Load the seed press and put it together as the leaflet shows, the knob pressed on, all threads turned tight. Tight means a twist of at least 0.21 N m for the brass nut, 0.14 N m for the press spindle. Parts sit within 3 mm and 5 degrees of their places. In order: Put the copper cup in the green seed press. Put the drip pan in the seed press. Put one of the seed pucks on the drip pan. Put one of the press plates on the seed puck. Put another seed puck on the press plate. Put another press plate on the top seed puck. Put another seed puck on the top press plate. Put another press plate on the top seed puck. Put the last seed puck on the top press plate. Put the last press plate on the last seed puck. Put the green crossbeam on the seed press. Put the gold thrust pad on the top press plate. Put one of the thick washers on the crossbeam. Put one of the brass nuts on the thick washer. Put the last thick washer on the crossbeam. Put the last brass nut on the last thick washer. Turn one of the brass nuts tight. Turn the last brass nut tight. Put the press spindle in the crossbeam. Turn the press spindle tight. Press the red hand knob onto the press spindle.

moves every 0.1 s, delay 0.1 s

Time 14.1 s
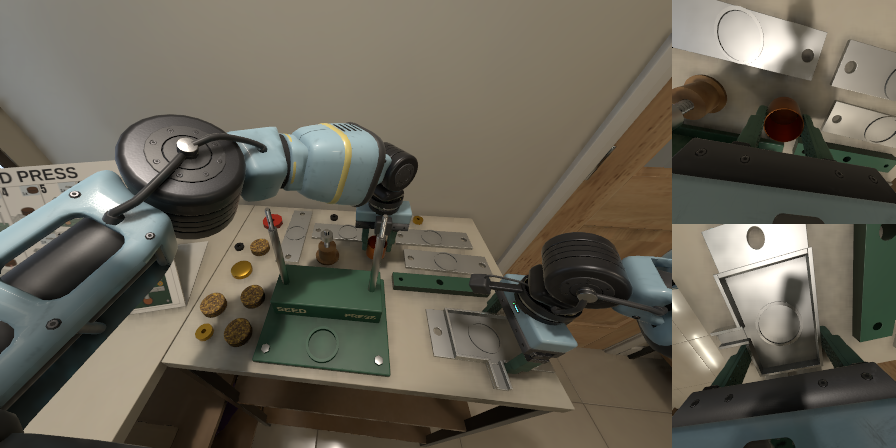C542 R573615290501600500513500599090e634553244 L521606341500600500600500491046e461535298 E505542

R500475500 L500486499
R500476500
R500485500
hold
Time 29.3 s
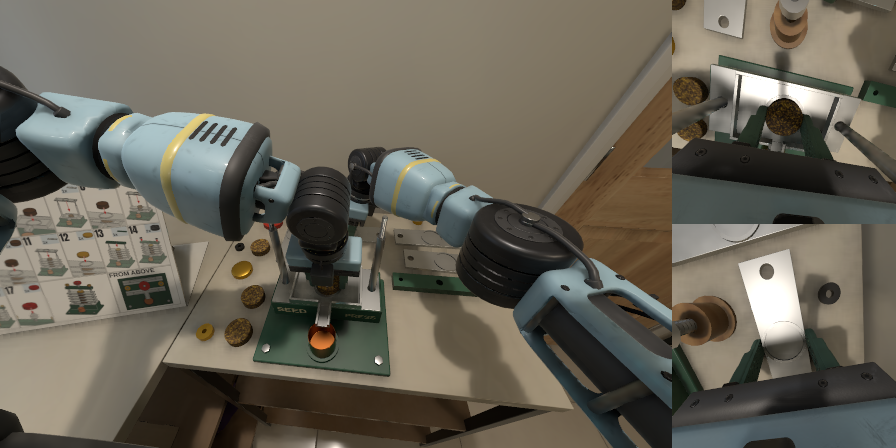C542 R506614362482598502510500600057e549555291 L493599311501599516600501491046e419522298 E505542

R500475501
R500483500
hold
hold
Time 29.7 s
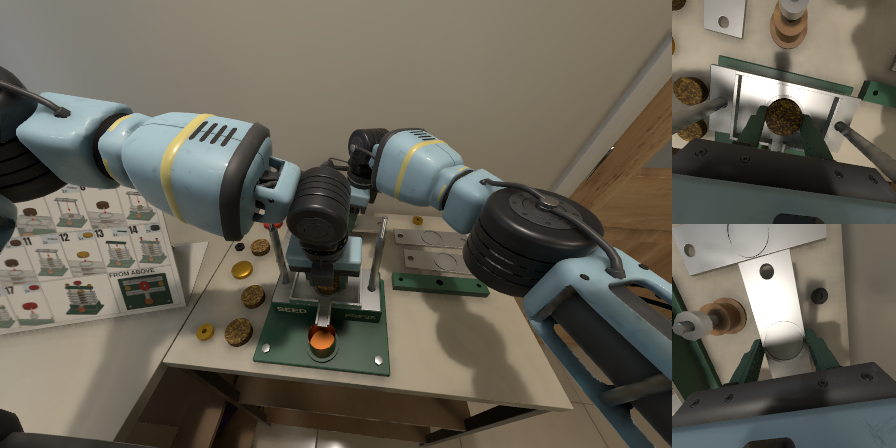C542 R505605362482598502510500600057e550550292 L493599311501599517600501491046e419522298 E505542

hold
R500489496 L500501500500500500512
R498478491
R497465487
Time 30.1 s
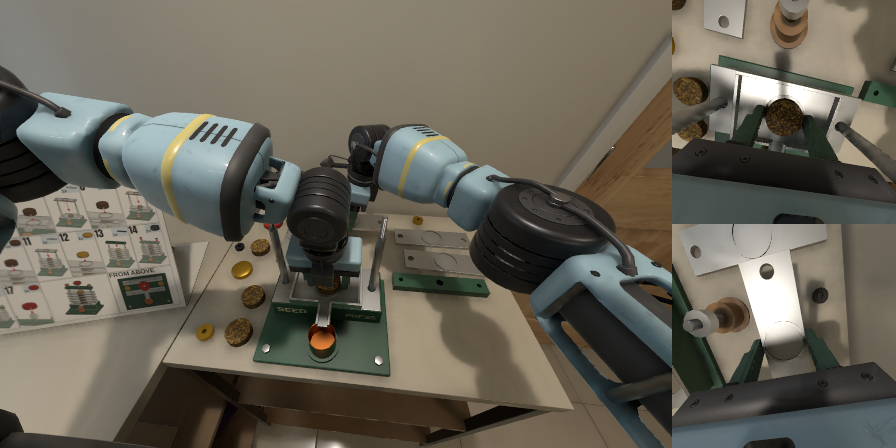C542 R505602361482598502510500600057e551549292 L493599311500599516600501491058e420522298 E505542

R496458483 L500498499
R496454481 L500487499499504500500
R495454481e513473496 L500476497498508500505
R496454482e509471495 L499473491498511500500
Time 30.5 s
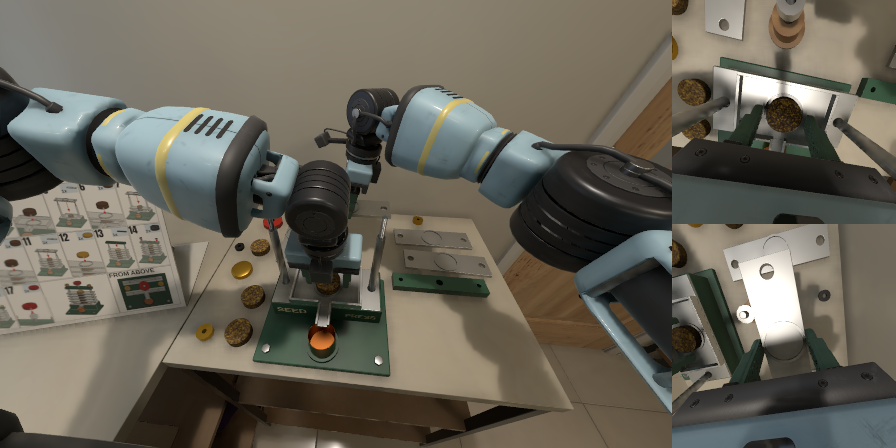C542 R504584353482598502510499600057e560540291 L493596310501599515599501487063e419522297 E505542

R496454481 L498475483498512500500
R495454481 L497482473498513501500
R495454481 L495491466498513501500e494490494
R495455479 L490498465497513501500
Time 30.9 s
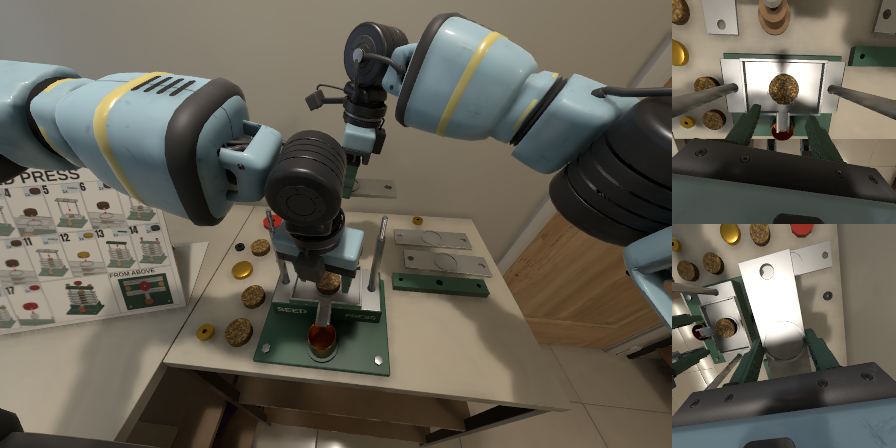C542 R502564345482598502509500600057e563528289 L492587301503599512595501468063e415517295 E505542

R495458476 L482502469497513501500
R493464472 L472505477497514501500
R491473467 L462508485497515502500
R491486463 L457512493497515502500
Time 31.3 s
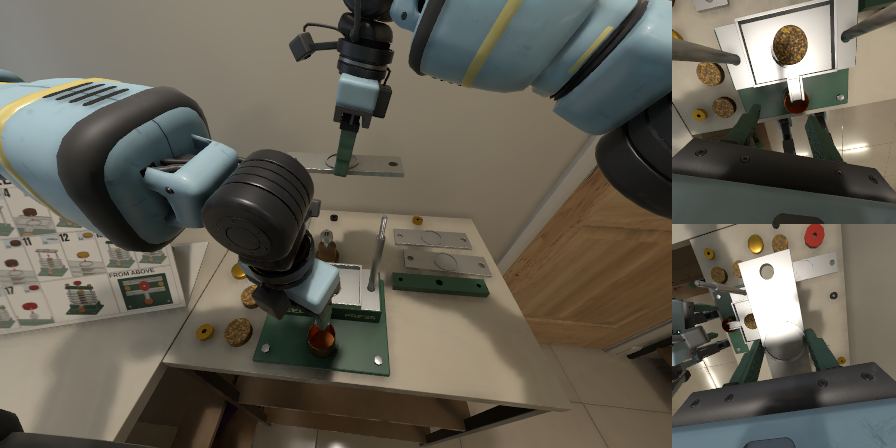C542 R499547333482598502509499600057e565518286 L482588289504600507586500449063e407517293 E505542

R490498460 L455515498498515502500e454515483
R490508460 L456520503498515502500
R491513461e513498497 L459523508498515502500
R493515472 L463527510498516503500
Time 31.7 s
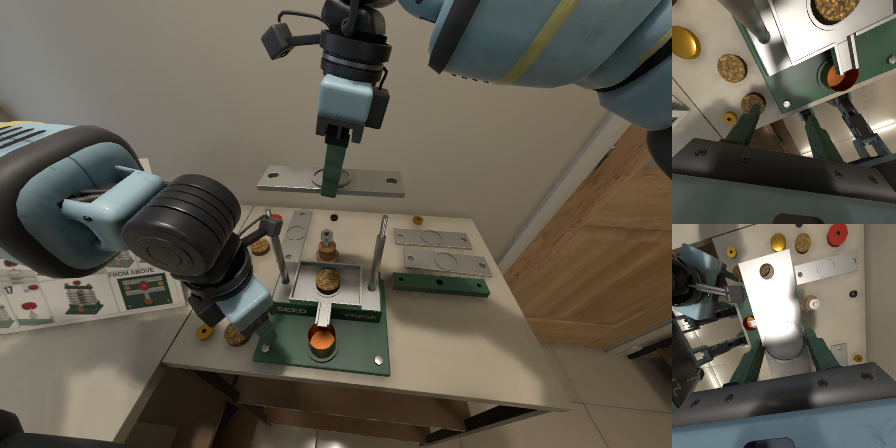C542 R495547316482598503509499600057e571515284 L463595289503600503572500431063e388524286 E505542

R496514485 L468528511498515503500
R499509494 L478524509499511502500
L487518506500506501500
L494509502500502501500
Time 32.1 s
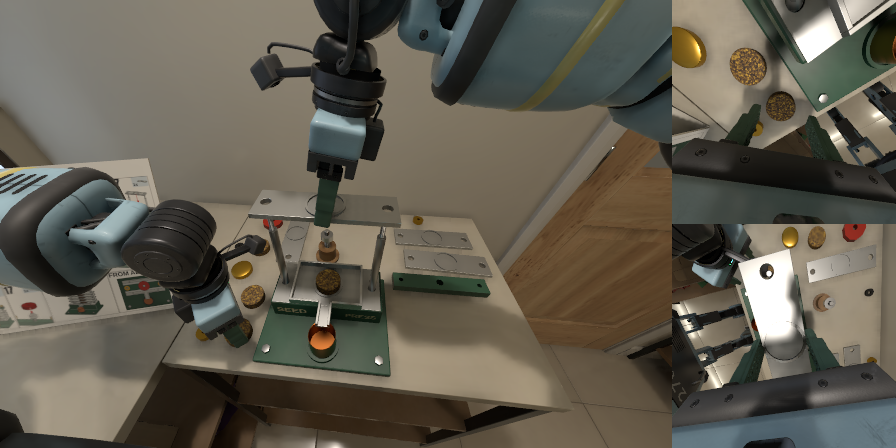C542 R493552310482598502510500600057e574516283 L451606293500600500557500418063e378534280 E505542

L498503500
hold
hold
R499503501 L501508500
R499508501 L501517500e502505504
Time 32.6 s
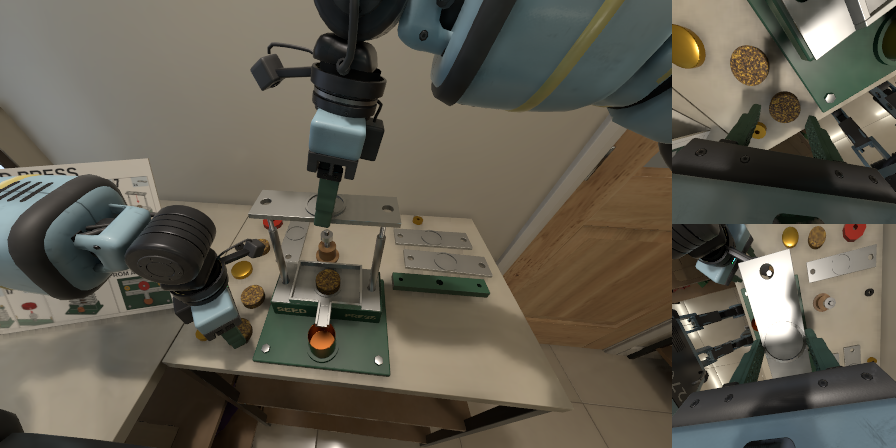C542 R493552310482598502509500600057e574516284 L450608293499600500557500418063e377535280 E505542

R500516500 L500519500e503506505
R500520500 L500515500
R500520500 L500509500
R500516500 L500503500500500499481
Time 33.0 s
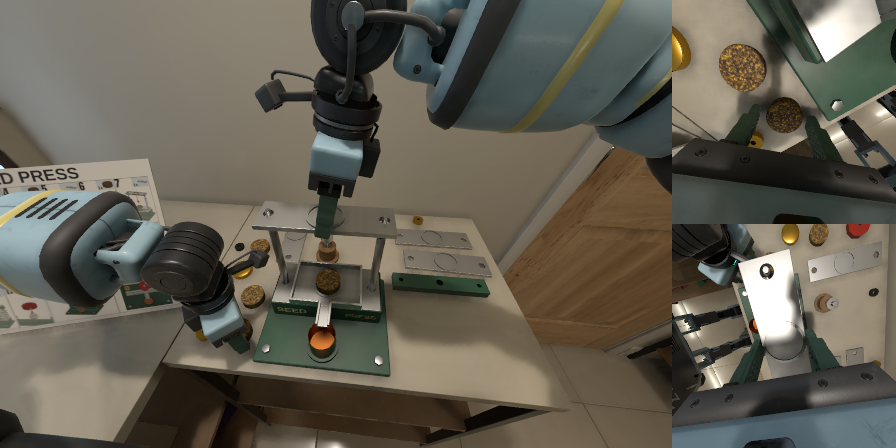C542 R493559310482598502509500600057e575519285 L450615293499600500557500418063e378538281 E505542

R500510499
R500505499 L500499500500500500500
R501502500
hold
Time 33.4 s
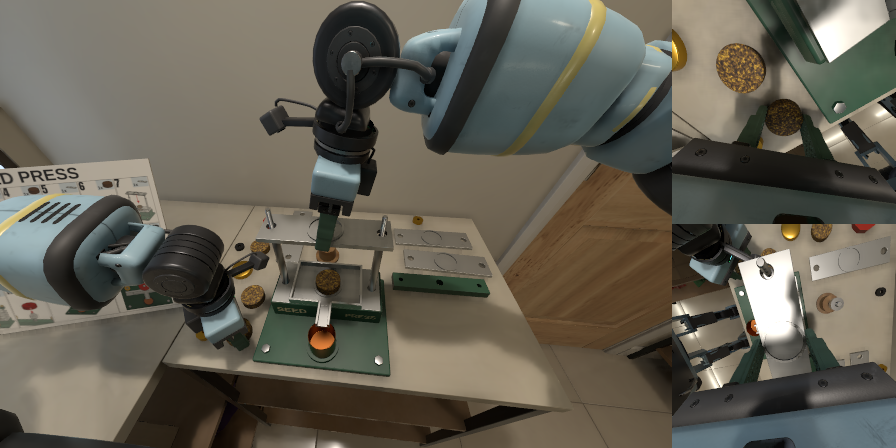C542 R493564310482598502509500600057e576522286 L450616293500600500557500418046e378538281 E505542

R501501501 L500500500500500500497
R500502501 L500498500
R500502500 L500490500
L500480500
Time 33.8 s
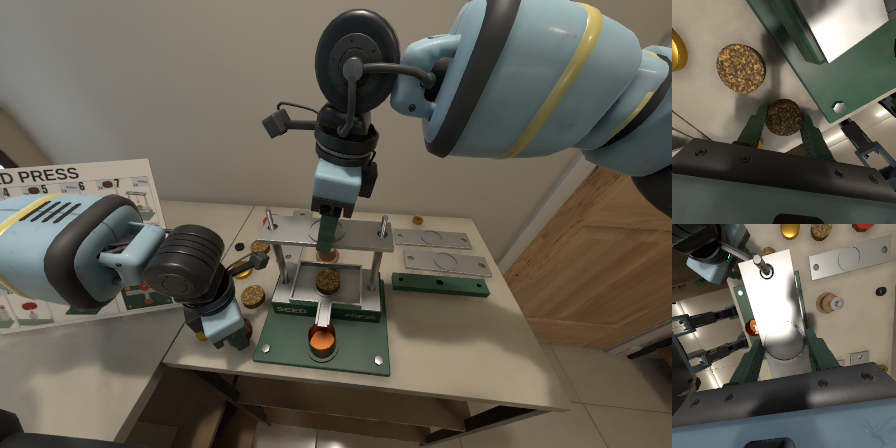C542 R493565310482598502509500600057e576522286 L450615293500600500557500418046e378538281 E505542

R500500499 L500476500
L500478499
L500487499
hold
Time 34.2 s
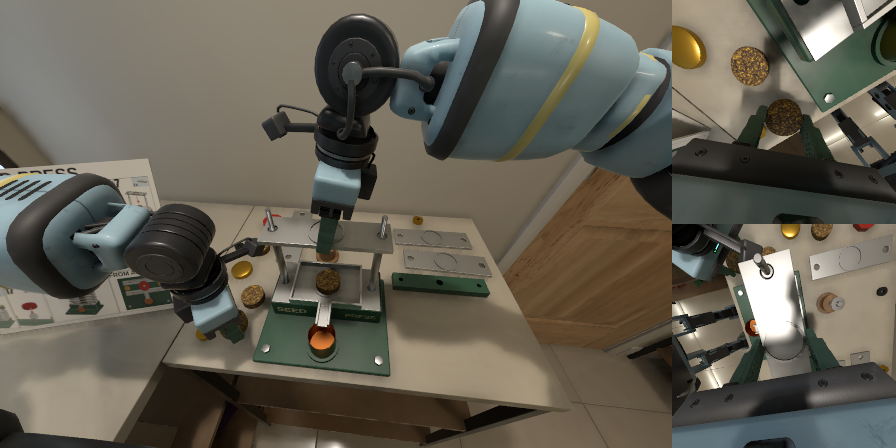C542 R493565310482598502509500600057e576522286 L450606293500600500557500418046e377535279 E505542

hold
hold
R500511500
R500523500
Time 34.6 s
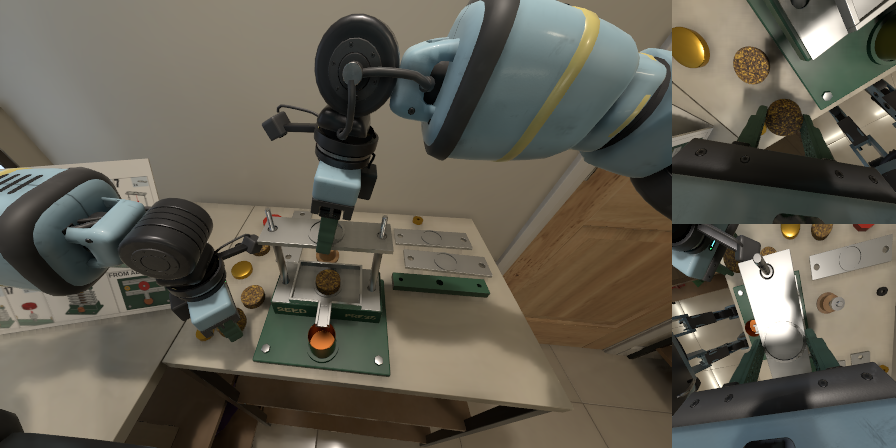C542 R493566310482598502509500600057e576522286 L450605293500600500557500418046e377534279 E505542

R500531500
R500533500
R500535500
R500534500
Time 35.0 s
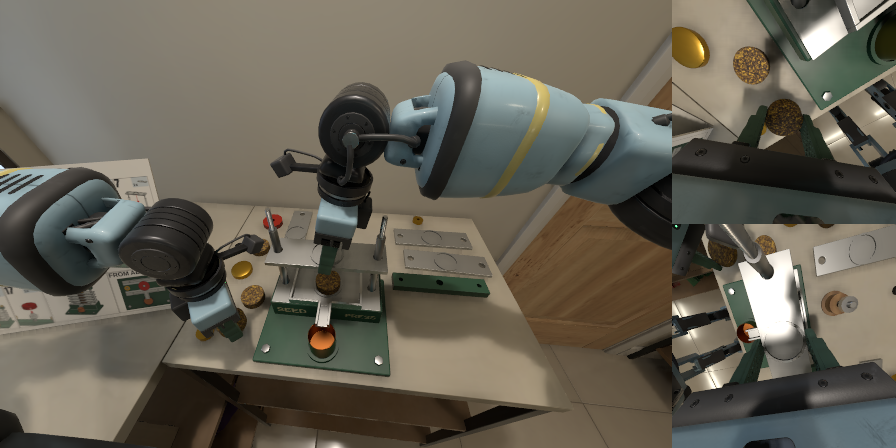C542 R493580310482598502509500600057e577529287 L450605293500600500557500418046e377534279 E505542

R500531500e502512502
R499527500
R499519500
R500511500 L500500500
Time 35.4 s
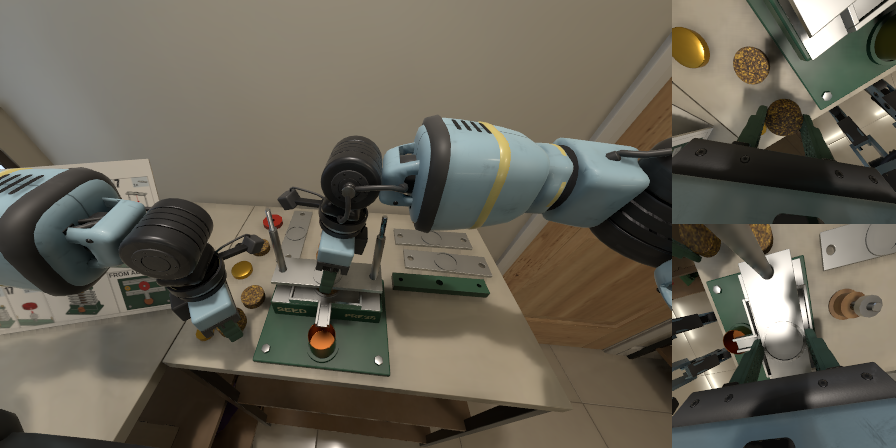C542 R493593310482598502510500600057e577535289 L450605293500600500557500418046e377534279 E505542

R500503500
hold
hold
R500501500500500500511
hold
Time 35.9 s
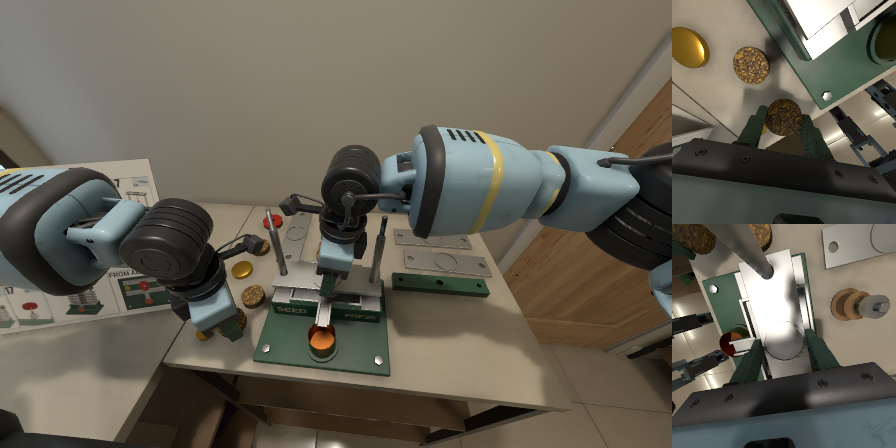C542 R493595310482598502510500600057e577537289 L450605293500600500557500418046e377534279 E505542

hold
hold
R500493500 L504496499
R501481501500501500500 L511490496
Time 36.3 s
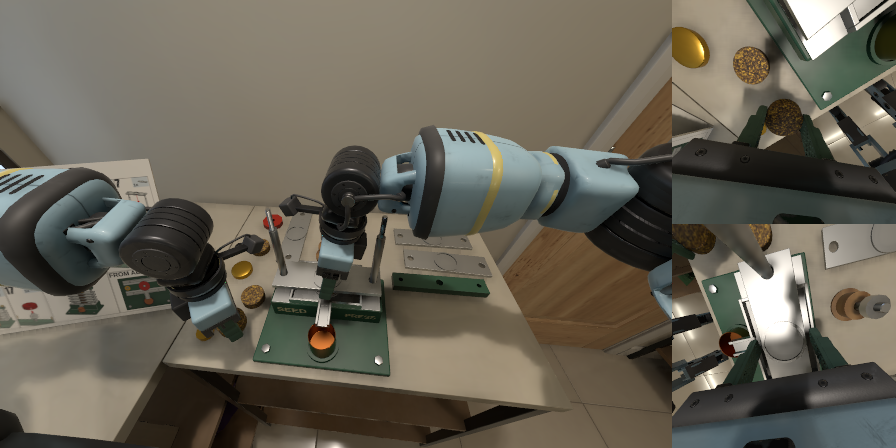C542 R493595310482598502509500600068e577537289 L450605293500600500557500418046e377534279 E505542

R501473507 L521482492e517484511
R501473515 L529476489e527479515
R502479526 L536475489e532479518
R503487538 L540477491e538480519
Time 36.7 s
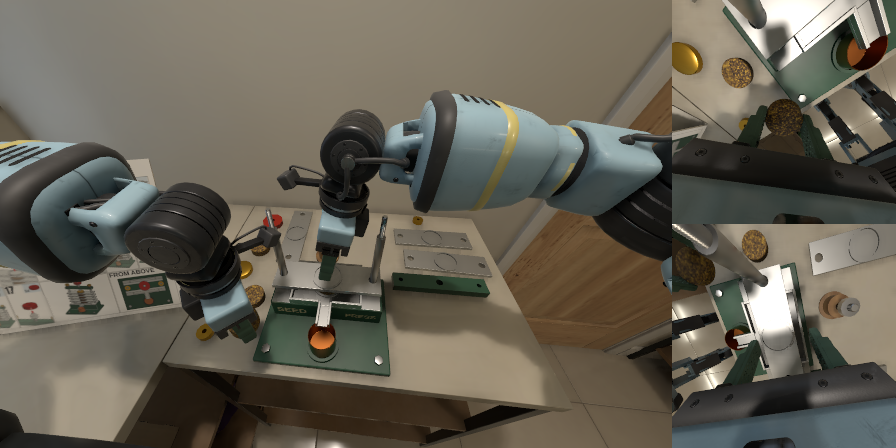C542 R493584315482598502510500599068e576532289 L460597290500600500557500418046e384528284 E505542

R507496542500501500500 L543480495e542481518
R514502538 L545485499e545485517
R526506529 L543489504
R536508520 L539491511
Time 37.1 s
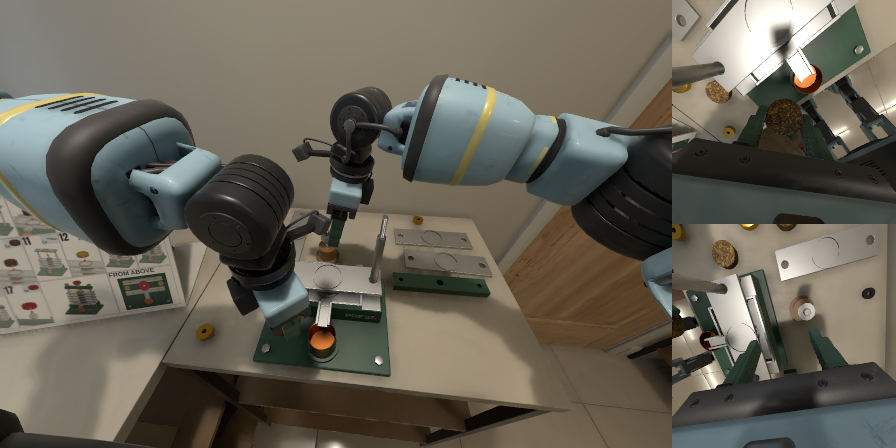C542 R498582332482598502511500599068e573533289 L479589288499600500557501418046e402520292 E505542

R544511512 L531494520
R548513506501501500500 L521497529
R549515502 L513500536e511505505
R549517500 L507502540501500499500e508506504
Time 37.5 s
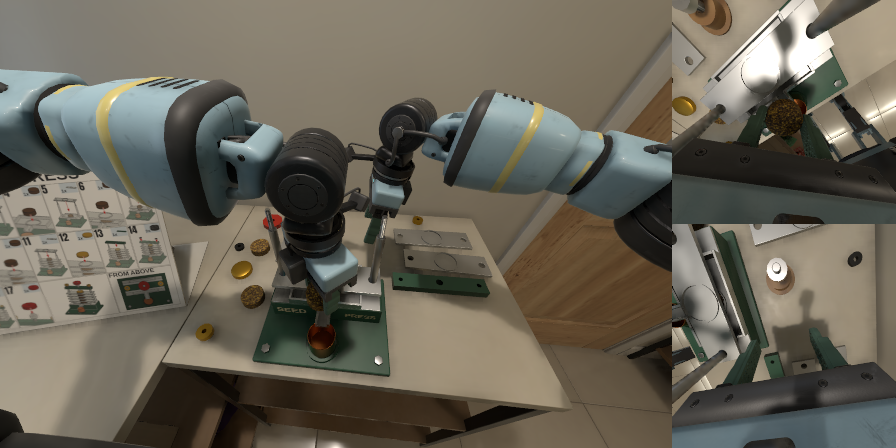C542 R517587336482598503512499599068e585537287 L491586298500600500557500418046e415520296 E505542

R549517500 L503505533e506508504
R548517500500501500500 L501509520e503507503
R548518499 L501508510
R549518498
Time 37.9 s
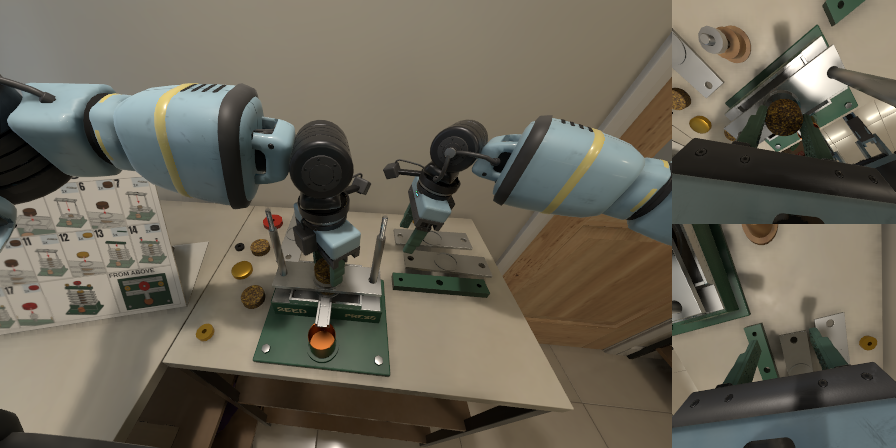C542 R539595336482598504513499599068e601541280 L493589310500600500557500418046e418523298 E505542

R548518498 L500501500
R547519499499501500500e524507481
R539518499
R527515500
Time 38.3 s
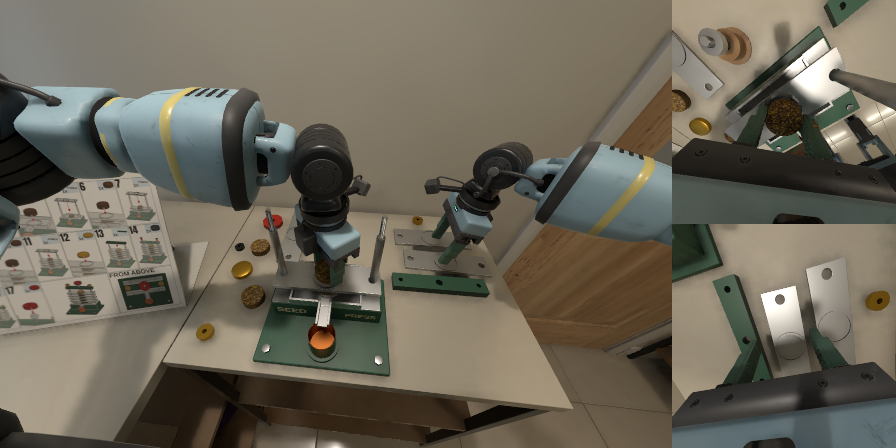C542 R560603336482598503514499599068e613546272 L493590311500600501557500418046e418524298 E505542

R515511500500500499500
R505504500
hold
hold
